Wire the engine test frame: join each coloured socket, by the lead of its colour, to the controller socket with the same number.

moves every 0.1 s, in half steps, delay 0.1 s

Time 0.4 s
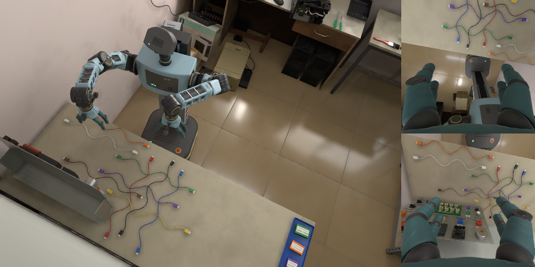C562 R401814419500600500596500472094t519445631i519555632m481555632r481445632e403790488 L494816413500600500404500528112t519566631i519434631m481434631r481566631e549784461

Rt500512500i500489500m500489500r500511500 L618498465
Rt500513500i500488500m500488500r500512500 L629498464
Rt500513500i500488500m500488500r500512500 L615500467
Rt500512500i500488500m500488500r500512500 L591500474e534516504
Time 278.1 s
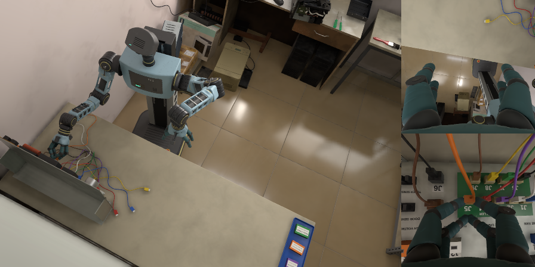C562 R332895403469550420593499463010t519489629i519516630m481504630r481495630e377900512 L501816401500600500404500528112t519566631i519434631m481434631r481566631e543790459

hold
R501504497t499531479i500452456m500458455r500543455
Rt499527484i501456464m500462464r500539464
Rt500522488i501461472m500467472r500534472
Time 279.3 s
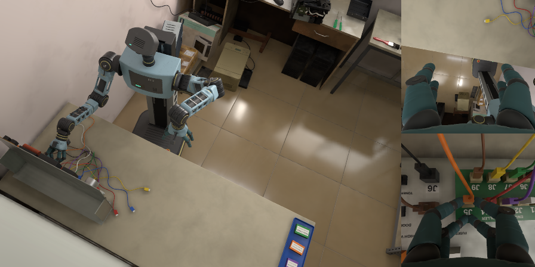C562 R330896397469550419593497462012t518487630i519515630m481505630r481495630e376897507 L501816402500600500404500528112t519566631i519434631m481434631r481566631e543790459

R496498493
R497500495t500519491i501470482m500473481r500527481
R496500493t500523488i501465477m500468476r500532476
Rt500527485i501461472m500464470r500536470
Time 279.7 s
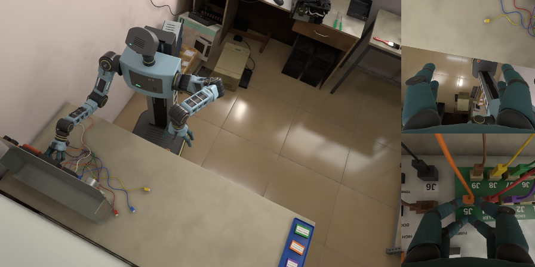C562 R330896396469550419593497462012t519487630i519515630m481505630r481495630e375897505 L501816402500600500404500528112t519566631i519434631m481434631r481566631e543790459

Rt500530482i501458466m500461464r500539464
Rt500533478i501455459m500458457r500542457
Rt500535475i501453454m500456451r500544451
Ri501453454
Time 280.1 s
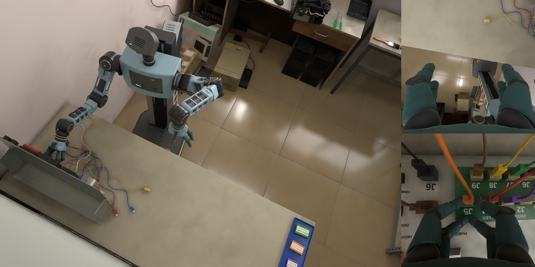C562 R329896395469551420593497462011t519488630i519514629m481504629r481495630e375896505 L501816402500600500404500528112t519566631i519434631m481434631r481566631e543790459

Ri501453454
R497500495i501453454
R495502491
R492502486497498502500
R490504483
R488506479t500535473i500453456
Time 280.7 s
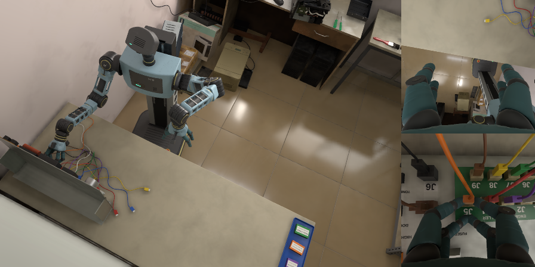C562 R329896395469551419593497462010t519488630i519514629m481504629r481495630e375896505 L502816402500600500404500528112t519566631i519434631m481434631r481566631e543790459

hold
R489506481497500502500
hold
Rt499534475r500543452
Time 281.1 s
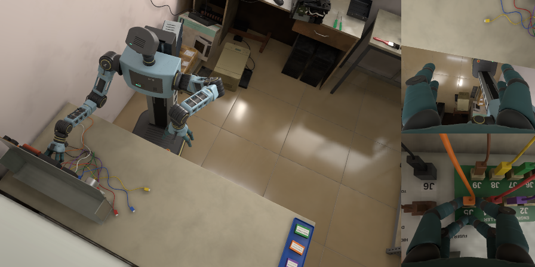C562 R328896394469550419593498463010t520489629i519515630m481504630r481496629e374895504 L501816402500600500404500528112t519566631i519434631m481434631r481566631e543790459

hold
hold
R502498503
R508496514499502498500
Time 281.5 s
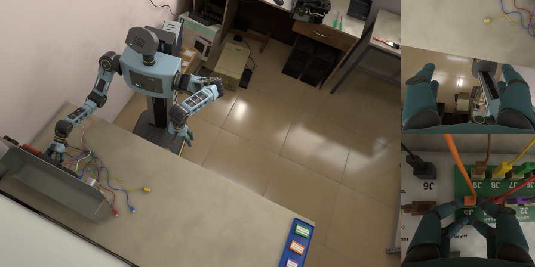C562 R328896393469549419593498463010t519489628i519516630m481504630r481496629e374896504 L502816402500600500404500528112t519566631i519434631m481434631r481566631e543790459

R514498524502502499500t500533476i500451454
R518502531
R516510532504502502500
R513518527505500504500t500530481i500454461m500459459r500540460
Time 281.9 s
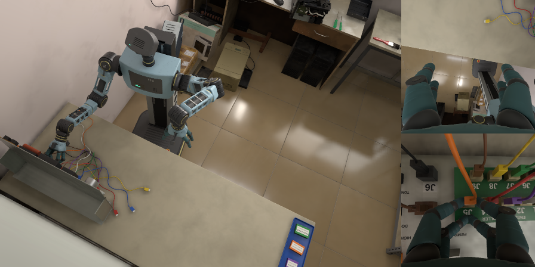C562 R330896396469550419593498463010t519489628i519516630m481504629r481496629e375897506 L501816401500600500404500527112t519566631i519434631m481434631r481566631e543790459

R508514518t500525486i500459470m500464468r500536469
Rt499520490i500465478m500469477r500530477
Rt499523488i500462475m500467473r500533474
Rt500527484i500458469m500463467r500537467
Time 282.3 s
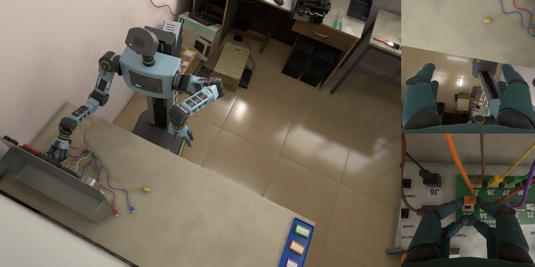C562 R332899400467551420593500462011t519489629i519516630m481505630r481495629e376899510 L501816402500600500404500528112t519566631i519434631m481434631r481566631e543790459

Rt500530481i500455463m500460461r500540461
Rt500533477i500452457m500457455r500543455
Rt500534475i500451453m500456451r500544451
R507498517i500451454e512506509
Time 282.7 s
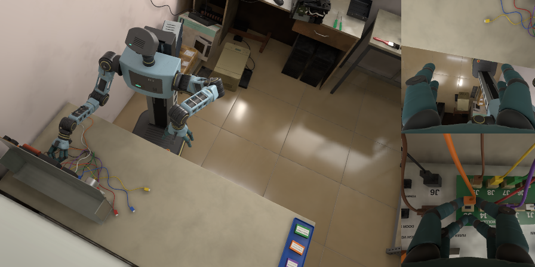C562 R332899400468551420593500462011t519489629i519515630m481504629r481496629e376899510 L501816402500600500404500528112t519566631i519434631m481434631r481566631e543790459

R517498534t500534476
R528498553
R535500565500498500500
R543504579500488500500
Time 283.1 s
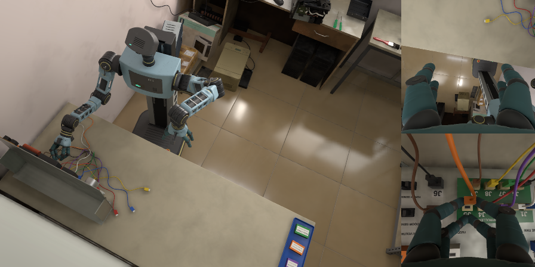C562 R334898405468551420593500463010t519489629i519516630m481504629r481496629e378901514 L501816402500600500404500528112t519566631i519434631m481434631r481566631e543790459

R548510590502474499500e498514598
R554518596504458500500e483502616
R560524597506444499500e469488621
R565530594506436499500
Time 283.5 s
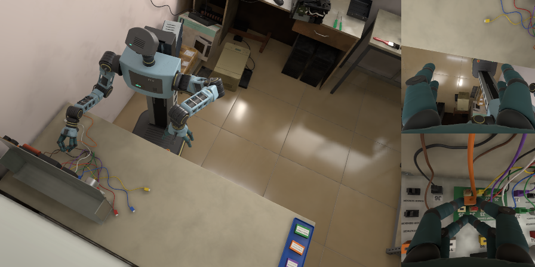C562 R343901420480552417597501477010t519489629i519516630m481504629r481496629e378903529 L501816402500600500404500528112t519566631i519434631m481434631r481566631e543790459

R566536592506434499500
R565538587507436501500
R562536582507438501500e475464578
R553528569506448499500e483472555
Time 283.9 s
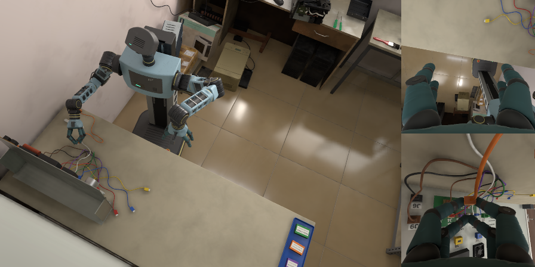C562 R354907435511555417599501513010t519489629i519516630m481504629r481496629e372898549 L501816402500600500404500528112t519566631i519434631m481434631r481566631e543790459

R538522552504460500500
R522512531502476499500
R512506516i499451453
hold
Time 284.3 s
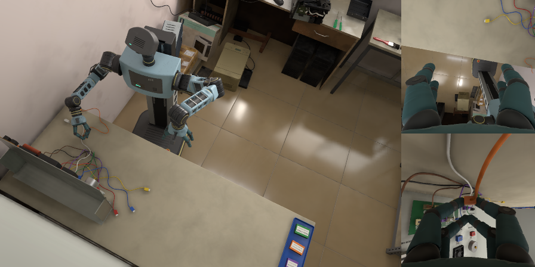C562 R360910444528557423594500534010t519489629i519516630m481504629r481496629e370895557 L501816402500600500404500528112t519566631i519434631m481434631r481566631e543790459

hold
hold
R501518502
R501536502503500501500
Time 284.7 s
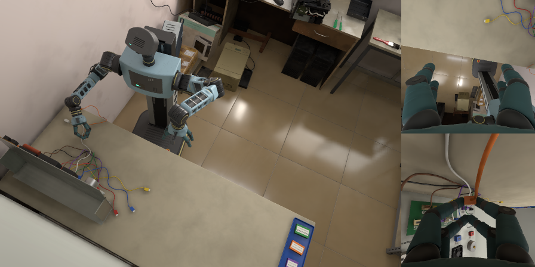C562 R360910444529557423594500535010t519489629i519515630m481504629r481496629e370894557 L501816402500600500404500528112t519566631i519434631m481434631r481566631e543790459

R501556502
R502562503
R500556504i499451453
R501548502t500527484i499458468m500463466r500537466
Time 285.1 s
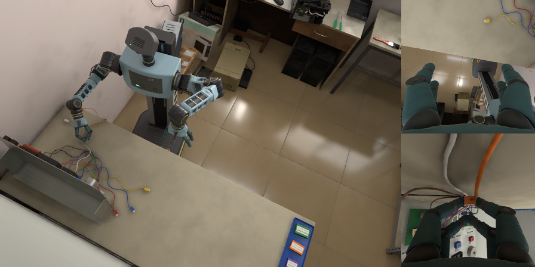C562 R361919444529558424594500535010t519489629i519515630m481504629r481496629e372895557 L501816402500600500404500528112t519566631i519434631m481434631r481566631e543790459

R500530500t500510496i499483493m500485492r500515492
Rt500499500i500501500m500501500r500499500
Rt500497500i500503500m500503500r500497500
Rt500496500i500505500m500505500r500496500
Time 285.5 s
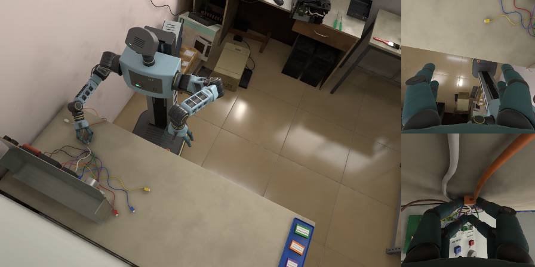C562 R360924444529558424594500535014t519487629i519517630m481506630r481493630e373896557 L501816402500600500404500528112t519566631i519434631m481434631r481566631e543790459

Rt500491500i500509500m500514500r500487500
Rt500489501i500511501m500513501r500487501
Rt500490502i500512501m500511501r500489501
Rt500493502i500510502
